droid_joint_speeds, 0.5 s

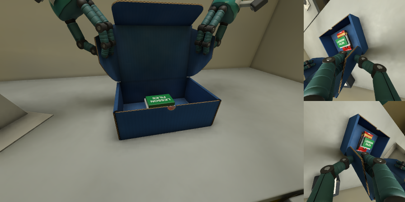R joints 116 65 -120 74 -30 70 75, 525 -240 999, -13 43 -89, -40 80 45, 0, tips 0 -10 145, 12 5 145, -12 8 146. L joints 119 45 -115 76 -28 59 94, 524 39 1001, -13 -44 -89, 40 80 -45, 0, tips 0 7 145, 12 -8 146, -12 -11 146. Torso joints 473. Base. Head -11 31. Camera 196 -18 1047, 84 -17 -52, -20 -98 0

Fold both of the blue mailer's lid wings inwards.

[-0.10, 0.14, 0.04, 0.13, 0.32, -0.18, 0.38, 1.00, 0.000, 0.000, 0.000, 0.000, -0.003, -0.002, 0.000, 0.000, 0.000, -0.06, 0.16, 0.00, 0.24, 0.30, -0.36, 0.33, 1.00, 0.000, 0.000, 0.000, 0.000, 0.002, -0.001, 0.000, 0.000, 0.000, 0.000, 0.000, 0.000, 0.000, 0.00, 0.00]
